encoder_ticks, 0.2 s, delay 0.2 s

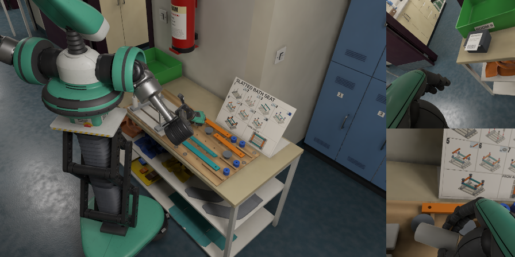R joints -33 42 0 108 -6 -46 106, 353 -417 91, 37 19 -91, 47 -88 1, 25, tips 15 26 125, 24 66 126, 7 66 125, -10 43 56, -22 42 51. L joints 23 123 -50 138 56 -24 58, 328 378 331, 0 0 -100, -100 -1 0, 96, tips 15 12 123, 21 -106 124, 4 -106 125, -13 -107 122, -28 -104 102. Torso joints 420. Base. Camera -1022 -634 1220, 75 13 -65, 18 -98 2
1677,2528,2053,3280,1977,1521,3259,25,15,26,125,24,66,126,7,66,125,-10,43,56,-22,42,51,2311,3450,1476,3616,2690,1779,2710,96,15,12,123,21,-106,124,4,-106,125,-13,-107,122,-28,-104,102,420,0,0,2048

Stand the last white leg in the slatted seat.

1761,2618,1996,3283,2085,1295,3139,10,17,40,122,23,58,124,6,61,124,-10,43,56,-22,42,51,2311,3453,1478,3617,2694,1779,2708,96,15,12,123,21,-106,124,4,-106,125,-13,-107,122,-28,-104,102,419,0,0,2048
